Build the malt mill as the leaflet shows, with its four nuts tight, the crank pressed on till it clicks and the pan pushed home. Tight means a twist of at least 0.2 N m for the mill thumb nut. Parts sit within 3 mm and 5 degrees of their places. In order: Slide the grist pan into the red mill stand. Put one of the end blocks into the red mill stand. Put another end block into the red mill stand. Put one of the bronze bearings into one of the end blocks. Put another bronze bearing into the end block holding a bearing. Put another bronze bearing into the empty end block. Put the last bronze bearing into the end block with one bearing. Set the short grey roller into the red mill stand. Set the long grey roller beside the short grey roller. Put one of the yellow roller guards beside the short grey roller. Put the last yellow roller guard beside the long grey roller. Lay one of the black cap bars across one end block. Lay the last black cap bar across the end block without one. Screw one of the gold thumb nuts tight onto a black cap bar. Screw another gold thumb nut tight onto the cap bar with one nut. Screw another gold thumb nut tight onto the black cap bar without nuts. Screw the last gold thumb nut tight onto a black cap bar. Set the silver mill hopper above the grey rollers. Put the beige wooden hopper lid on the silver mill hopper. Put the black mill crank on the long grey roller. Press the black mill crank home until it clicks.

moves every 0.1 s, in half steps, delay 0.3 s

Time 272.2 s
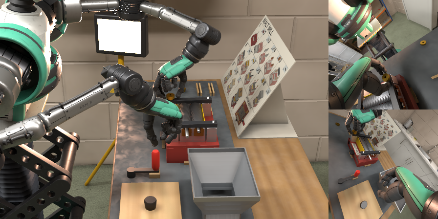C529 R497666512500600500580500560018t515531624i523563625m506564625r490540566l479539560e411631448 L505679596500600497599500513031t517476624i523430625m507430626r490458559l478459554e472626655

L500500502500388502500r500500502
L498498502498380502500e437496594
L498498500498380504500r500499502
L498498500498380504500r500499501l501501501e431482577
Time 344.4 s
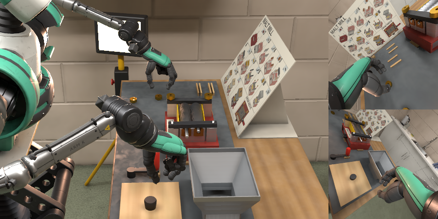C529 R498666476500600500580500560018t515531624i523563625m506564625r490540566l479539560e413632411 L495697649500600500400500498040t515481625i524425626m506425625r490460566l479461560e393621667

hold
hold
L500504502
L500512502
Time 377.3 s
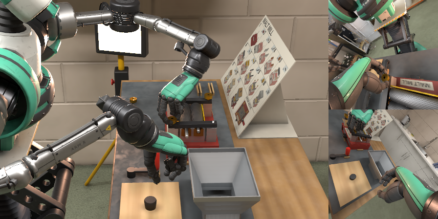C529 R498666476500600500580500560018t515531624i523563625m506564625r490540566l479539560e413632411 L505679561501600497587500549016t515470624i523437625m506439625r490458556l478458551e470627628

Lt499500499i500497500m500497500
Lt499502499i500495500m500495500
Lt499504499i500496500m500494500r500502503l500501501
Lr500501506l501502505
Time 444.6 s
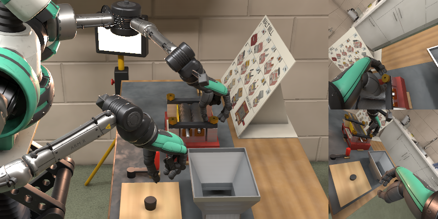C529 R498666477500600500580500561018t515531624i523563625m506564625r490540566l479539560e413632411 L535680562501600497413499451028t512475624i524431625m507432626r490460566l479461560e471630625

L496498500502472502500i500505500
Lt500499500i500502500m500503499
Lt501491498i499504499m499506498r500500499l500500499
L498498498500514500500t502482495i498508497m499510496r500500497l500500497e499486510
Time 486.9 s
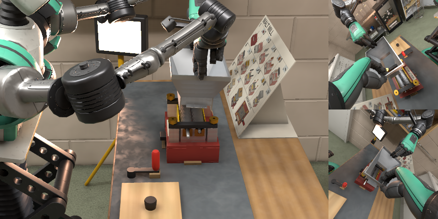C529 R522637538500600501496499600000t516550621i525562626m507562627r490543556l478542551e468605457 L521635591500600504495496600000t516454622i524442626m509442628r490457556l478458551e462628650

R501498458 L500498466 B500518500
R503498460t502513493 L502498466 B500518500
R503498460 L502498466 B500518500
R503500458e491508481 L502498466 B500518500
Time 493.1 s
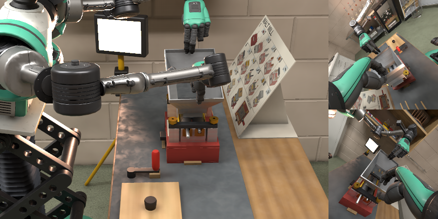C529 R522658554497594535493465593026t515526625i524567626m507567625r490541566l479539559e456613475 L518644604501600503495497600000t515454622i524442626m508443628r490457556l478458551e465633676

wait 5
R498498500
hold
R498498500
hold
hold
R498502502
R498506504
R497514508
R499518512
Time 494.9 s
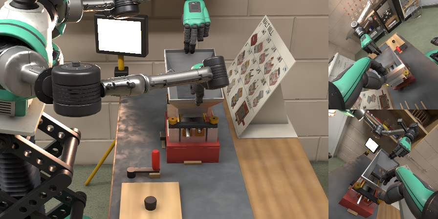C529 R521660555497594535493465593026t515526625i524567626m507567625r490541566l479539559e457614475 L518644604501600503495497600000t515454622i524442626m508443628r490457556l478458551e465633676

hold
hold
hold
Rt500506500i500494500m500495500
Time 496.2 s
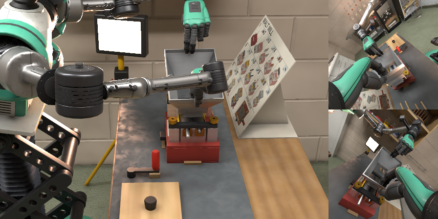C529 R521664557497594535493465593004t515537625i524555626m507557625r490541566l479539559e458615475 L518644604501600503495497600000t515454622i524442626m508443628r490457556l478458551e465633676

Rt502517493i497490496m499493496r500500497l500500498
Rt503526487i496484493m499489492
Rt503527487i496484493m499488493r500500497l501500497
Rt503526487m499488493r500500497
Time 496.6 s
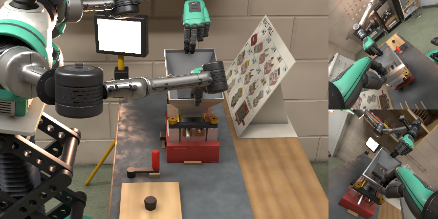C529 R521664557497594535493465593000t515540625i524554626m506554626r490541566l479539559e458615475 L518644604501600503495497600000t515454622i524442626m507443628r490457556l478458551e465633676

Rl501501498
Rr500500497l500500498 L500500500t501489495i498507497m500506497
Rl500500498 Lt500501500i500501500m500501500
Rr500501497l500500498 Li500499500m500499500
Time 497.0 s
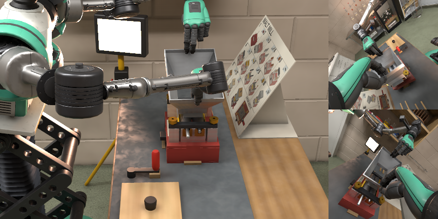C529 R521664557497594535493465593000t514541624i521553626m507554625r490540562l479539556e458615475 L518644604501600503495497600000t515454622i524442627m507443628r490457556l478458551e465633676

Lt500501500i500499500m499498500
Rr500501498l500501498 Lt500501500i500498500
Lt500502500i500497500m500497500
Rr500501498 Lt500511501i500494499m500493499r500502503l500501501
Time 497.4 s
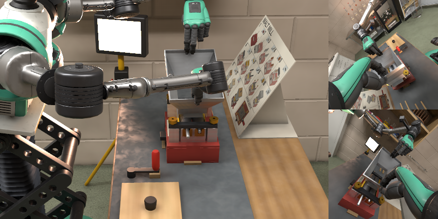C529 R521664557497594535493465593000t514541624i521553626m507554625r490541559l479540553e458615475 L518644604501600503495497600000t515456622i524441627m507441628r490457556l478458551e465633676

Lt500512501i500496499m500495498r500503504l501502505
Rm498487493l500501499 Lt500509501i500499499m500498498r500502506l500501504
Lt500504501l500501503
L500500500502500500500r500500502l500500502
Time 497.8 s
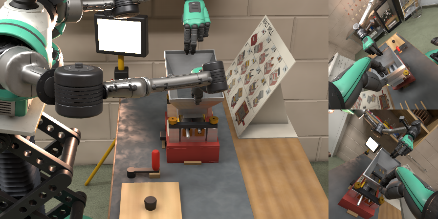C529 R521663557497594535493465593000t514541624i521553626m508554625r490542557l479541552e458615475 L518644604501600503495497600011t515463623i524436626m507436627r490458557l478459552e465633676

L500500500506500500500m500501500r500500502
L500500498512498501500r500500502l500500502
L500500494518498503500r500500502
Ri499486494r499501500 L501502492524498504500r500500502l500500502
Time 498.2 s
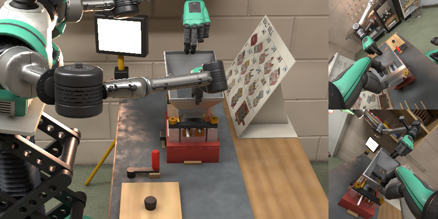C529 R521663557497594535493465593000t514541624i521553626m509554625r490542556l478541551e457615475 L518644604501600504495496600018t515469624i524436625m507436626r490460562l478460556e465633676

Rm496486492 L500504494526498504500r500500502l501500501
L500504494526496504500l501500501
L500502494526496502500
Ri498487494m501489494 L498502494522498501500
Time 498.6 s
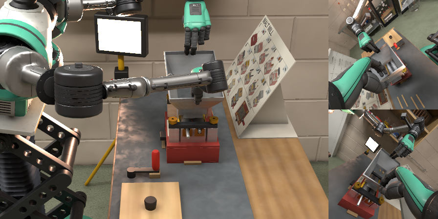C529 R521663557497594535493465593000t514541624i522553626m509554625r490543556l478541551e457615475 L518644604499598517494483598018t515469624i524436625m507437626r490460565l478460559e467630673

Rm503490495 L500502496516500501500
L500502498510500501500
Rt502525488i497487495m501489494
Rm499487493
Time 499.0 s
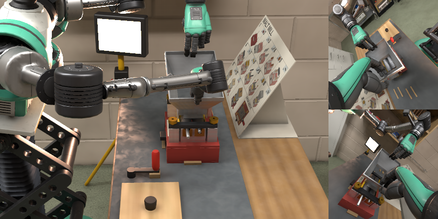C529 R521663557497594535493465593000t515541624i524553626m503554624r490543556l478542551e457615475 L518645604497594533493467594018t515469624i524436625m507437626r490460566l479460559e470626667

L500498500
hold
Rt500525488i495488495m496486492
hold
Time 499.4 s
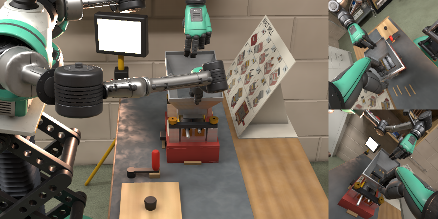C529 R521663557497594535493465593000t517541624i526553626m509554625r490543556l478542551e457615475 L518645603497593536493464593018t515469624i524436625m507437626r490460566l479460559e471625666

hold
Ri497486494m498487493
L500500500
hold
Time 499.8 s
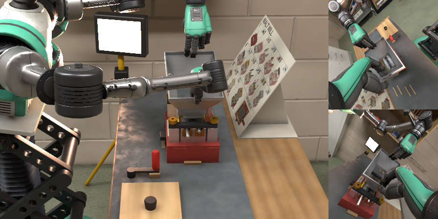C529 R521663557497594535493465593000t515541624i524553626m507554625r490543556l478542551e457615475 L518645603497593536493464593018t515469624i524436625m507437626r490460566l479460559e471624666

Ri495488495m499488494
hold
L500500500498500500500
Ri496486494m502489494 L500504502
L500508504494500500500
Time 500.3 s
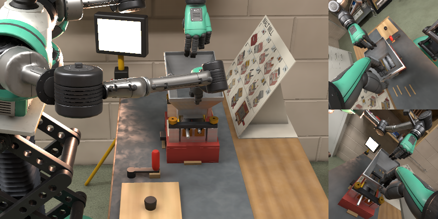C529 R521663557497594535493465593000t515541624i525553626m504554625r490543556l478542551e457615475 L518645603497593536493464593018t515469624i524436625m507437626r490460566l479460559e471625666

L502510506492500499500
Rt503524489i497485494m499487493 L502510506490500499500
L500508506492500499500
hold
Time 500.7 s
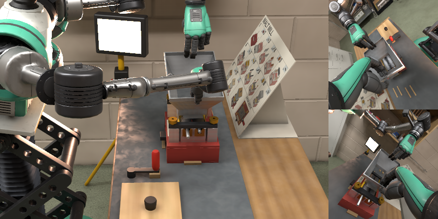C529 R521663557497594535493465593000t514542623i523554626m506554625r490543556l478542551e457615475 L518646604497594533493467594018t515469624i524436625m507437626r490460566l479460559e470626667

hold
L502500500
Lt500495500i500505500m500506500
hold
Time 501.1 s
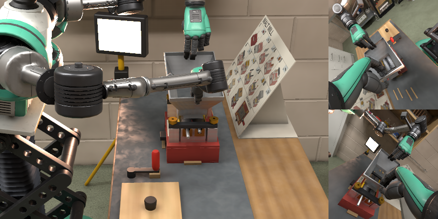C529 R521663557497594535493465593000t514542623i522554626m506554625r490543556l478542551e457615475 L518647605498596529493471595018t515469624i524436625m507437626r490460566l479460559e469628669

Li500506500m500506499
Lt500496500i500506500m500506499
Lt500496500i500506500m500506500
Lt500496500i500506500m499500500
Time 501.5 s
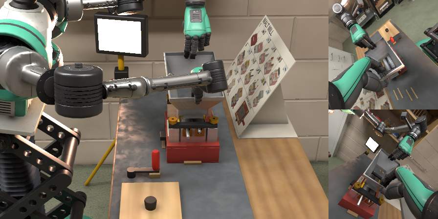C529 R521663557497594535493465593000t514542623i522554626m505554625r490543556l478542551e457615475 L518647605497596529493471595009t515465624i524441626m507442626r490460566l479460559e469628669

Rt503523489i498484493 Lt500496500i500501499
Lt500496500i499500499
Lt500495498i498507498m500505498
Ri497486494 Lt502486494i497513496m500510496r500500498l500500498
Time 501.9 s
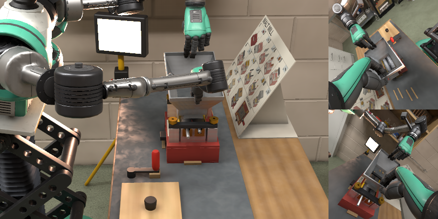C529 R521663557497594535493465593000t514542623i522554626m505554625r490543556l478542551e458615475 L518647605497596529493471595001t515461624i525445627m506444626r490460566l479460559e469628669

Lt503477489i496518493m499515493r500500497
Lt503475488i496518493m499514493l501500497
Lt503475488r500500497
Li493516493r500500497l501500498
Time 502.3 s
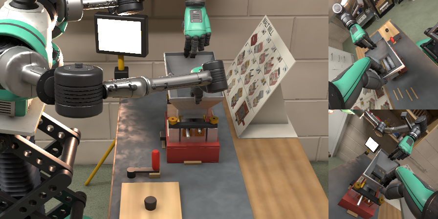C529 R521663557497594535493465593000t514542623i524553626m506554625r490543556l478542551e458615475 L518647605497596529493471595000t515459624i524446626m506446625r490460565l479460558e469628669

L498498502500502502500t502474487r500500497l500500498
Lr500500497l500500498
hold
Lr500499497l500499498
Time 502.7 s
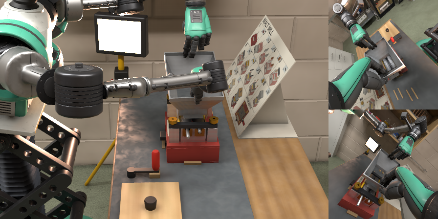C529 R521663557497594535493465593000t514542623i524553626m506554625r490543556l478542551e457615475 L518647604497596529492471595000t516459624i525447626m508447625r490460561l479460555e469628669

hold
R500504498
R500500498498500500500 L500496502498500500500r499499499l500499499
R498492498494500500500 L500494502494500500500
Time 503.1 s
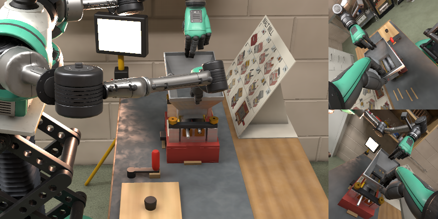C529 R521663557497594535493465593000t514542623i524553626m506554625r490543556l478542551e458615475 L518647604497596529493471596000t515459624i521447626m508447625r491459558l479460553e469628669

R498482496490502499500 L500492504492500499500
R498470496488502499500 L500488506490502497500t503475488r500499499l500500499
R496466496486502497500 L500488506488502497500
R494468494486502497500 L500492504486502499500
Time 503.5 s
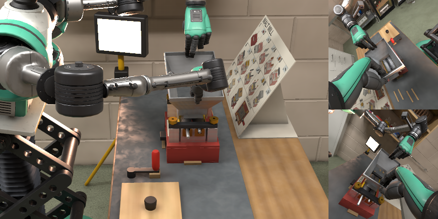C529 R521662557497594533493467594000t514542623i524554626m506554625r490543556l478542551e457614475 L518647604497596526493474596000t515459624i521447626m508447625r490458557l478458552e469628670

R494470494484502499500 L500494504484502499500
R496472494484502499500 L500496504484502499500m497514493r500499500
R498474496484504499500 L502500504486502497500
R496476496484504499500 L500502504486502499500
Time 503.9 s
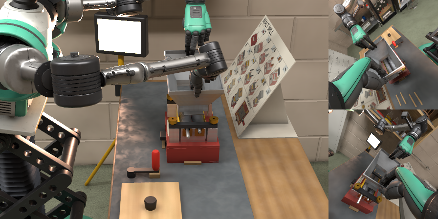C529 R520657556498597524495476597000t514542623i524554626m506554625r490543556l478542551e457609476 L518646605498598517495482598000t515459624i521447626m508447625r490458556l478459551e468630672

R496478496484502497500 L500504504486502499500m496515492e489510517
R496482498486500497500 L500504504488502499500
R496488498490500499500 L500504502490502499500m498514492
R498490498494502500500 Lm502511494
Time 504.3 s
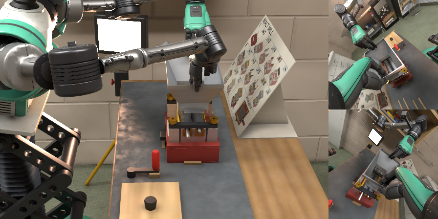C529 R520652555499599514497486599000t514542623i524554626m506554625r490543556l478542551e456604477 L519646604499600507496493600000t515459624i521447626m509447625r490457556l478459551e466633674

hold
hold
Lt502476489m499513493
L500498502m498514492
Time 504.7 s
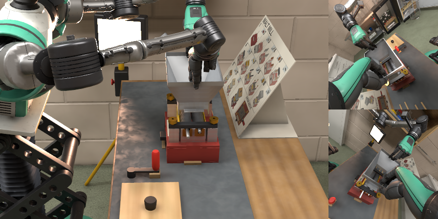C529 R520650554500600508497492600000t514542623i524554626m506554625r490543556l478542551e456602478 L519647604500600501498498600000t514459624i521447626m505446625r490457556l478459551e465635676

hold
hold
Rt503522490i497485493 Lt502475488i499516493m500513493
hold
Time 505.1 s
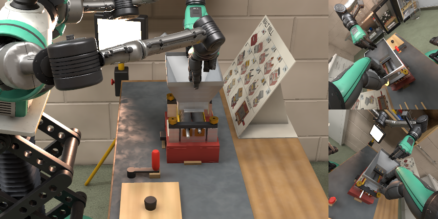C529 R520650554500600508497492600000t514542623i524554626m506554625r490543556l478542551e456601478 L519647604500600501498499600000t514459624i521447626m505447625r490457556l478459551e465635676

hold
Ri495486495 Li498513494m496515491
R500498496 L500500502
R500500494498498502500 L500504500498500500500i497512495
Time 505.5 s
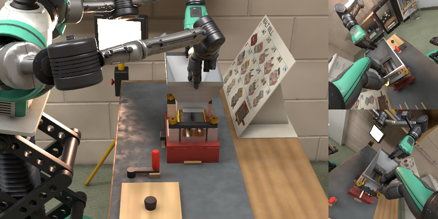C529 R520650554500600508497492600000t515542624i526553626m506554625r490543556l478542551e456601478 L519647604500600501498499600000t516459624i523447626m509447625r490457556l478459551e465635676

R500506494t502522490i496485493 L500510498i497511496m499513493
R500512496 L498516500498498502500
R500514496498500500500 L498518500
R500512498 L498514500m497515491
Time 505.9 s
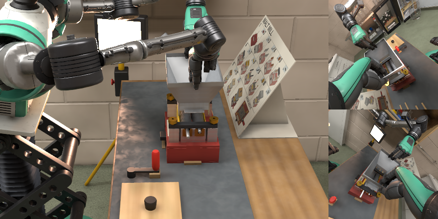C529 R520651554499600507497493600000t515542624i524554627m506554625r490543556l478542551e456601478 L519648604500600501498499600000t515459624i525447626m506447625r490457556l478459551e465635676

R500508498 L500508502
R500506498 L500504502
R500504498 L500504502
R498502500
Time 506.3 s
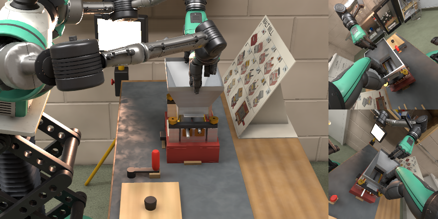C529 R520654554498600507497493600000t514542624i523553626m506554625r490543556l478542551e457602479 L519652604499600500497500600000t516459624i526447626m508447625r490457556l478459551e464637677

R498500500 L498502504
R496500498 L496502502
R498500496 L496502500t501475488m496516490
R500500494 L498502500
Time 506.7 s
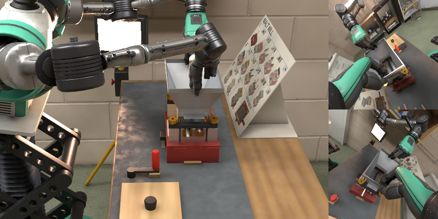C529 R520655554498600506497493600000t514541624i523553626m506554625r490543556l478542551e457603479 L519653604499600500497500600000t516459624i526447626m509447625r490457556l478459551e464638677

R502500496 L500502500
R502502498i497484493 L502504500t502475488m498514492
R500504498 L502506502
R500504496 L500506502
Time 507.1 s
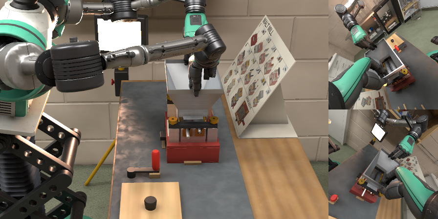C529 R520656554498600507497493600000t514542623i523554626m506554625r490543556l478542551e457603479 L519653604499600500497500600000t515459624i526447626m507447625r490457556l478459551e464638677

R498502496 L496504500m496516490
hold
hold
Lm499513493
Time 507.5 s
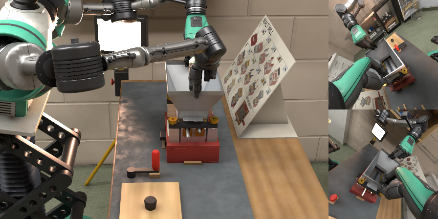C529 R520657554498600507497493600000t514542623i524554626m506554625r490543556l478542551e457603479 L519655604499600500497500600000t516459624i526447626m509447625r490457556l478459551e464638677

hold
Lt503475489m498514492
Lm496516490
hold
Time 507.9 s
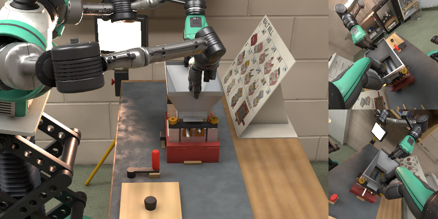C529 R520657554498600507497493600000t514542624i524554626m506554625r490543556l478542551e457603478 L519655604499600500497500600000t516459624i526447626m509447625r490457556l478459551e463639677

Lt503475488m500512493
L500500502t504475488m501511494
R502498496 L502500500
R502500496 L502502500m500513493
R502500496 L502502500
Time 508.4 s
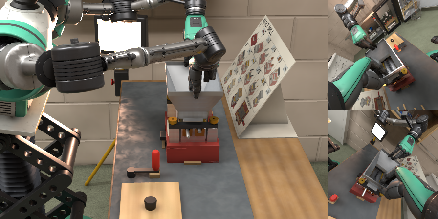C529 R520657554498600507497493600000t514542624i524554626m506554625r490543556l478542551e457603478 L519655604499600500497500600000t515459624i526447626m504447625r490457556l478459551e463639677

R502500498 L500504500
R500500498 L498502500i495512495m499514492
R498500498 L496502500
R498500496 L496502500i495513495m497515492
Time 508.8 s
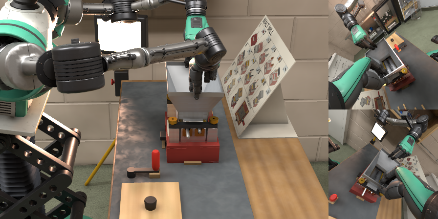C529 R520658554498600507497493600000t514542624i524554626m506554625r490543556l478542551e458604479 L520655604499600500497500600000t516459624i526446626m506446625r490457556l478459551e464639677

R498500496 L498502498m496517490
R500500494 L500502498
R500502494 L500504498i497514494m497516491
R500502496 L500504500m500512493
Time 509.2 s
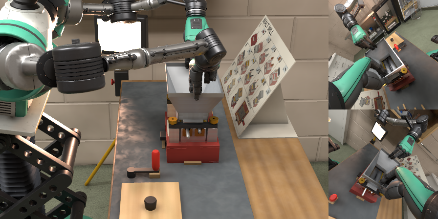C529 R520658554498600506497493600000t514542624i524553626m506554625r490543556l478542551e458604479 L519656604499600500497500600000t516459624i524446626m509447625r490457556l478459551e463639677

R500502496 L498504500m501511494
Li496511495
L498502500m499513493
R502500496
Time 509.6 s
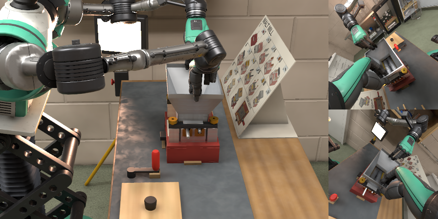C529 R520659554498600507497493600000t514542624i524554626m506554625r490543556l478542551e458604479 L519657604499600500497500600000t515459624i525447626m505447625r490457556l478459551e463640677

Rt502521491m500487492
Li496513495m498514492
Rm498486492
Rm495484491 Lm500512493
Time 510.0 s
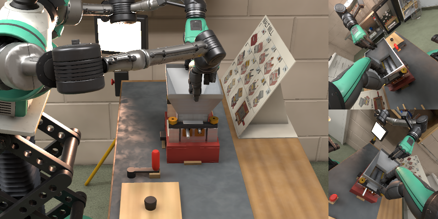C529 R520659554498600507497493600000t514542624i524553626m506554625r490543556l478542551e458604479 L519657604499600500497500600000t516459624i525447626m507447625r490457556l478459551e463640677

Lm504508496
Rt501511496i498492497m498492496 L502500500500500500500t502487495i499507497m501504498
Rt501500500i500501500m501500500 Lt499500500i500501500m495501500
Rt500499500m501501500 Lt499501500i499500500m496500500
